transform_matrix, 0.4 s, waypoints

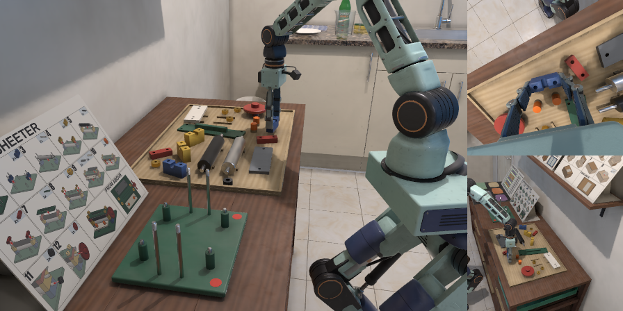R 292 -455 59, -1 1 -100, 46 89 0, 67. Base. Camera 550 827 548, -8 -90 -44, -100 10 -1
matrix: -0.886 0.463 -0.010 0.292 0.463 0.886 0.008 -0.455 0.012 0.002 -1.000 0.059; gripper: 0.067
base: 0.000 0.000 0.000

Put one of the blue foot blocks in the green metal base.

matrix: -1.000 0.006 -0.003 0.364 0.006 1.000 0.004 -0.324 0.003 0.004 -1.000 0.112; gripper: 0.054
